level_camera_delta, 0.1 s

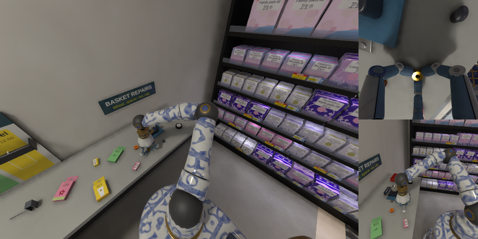R -193 654 443, 0 100 2, 57 1 -82, 20, tips 0 -19 131, 15 8 131, -15 8 130. Base. Camera 651, 0 66 75, 100 0 0

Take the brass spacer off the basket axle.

R500499500500503500525t500485504i514509503m486508503 B500500500
